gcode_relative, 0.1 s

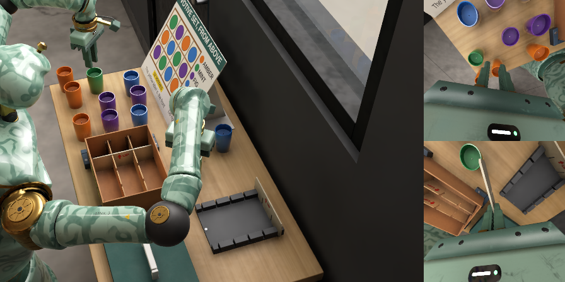R 569 -208 153, 0 0 -100, 69 -73 0, 2. L 488 284 170, -1 0 -100, -75 -66 1, 20. Base. Camera 132 -1102 1258, 34 61 -71, 88 -47 2

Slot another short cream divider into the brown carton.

T1 G91 G1 X-8.7 Y11.5 Z0.3 A-0.1 B-0.2 C-4.0 S0.0
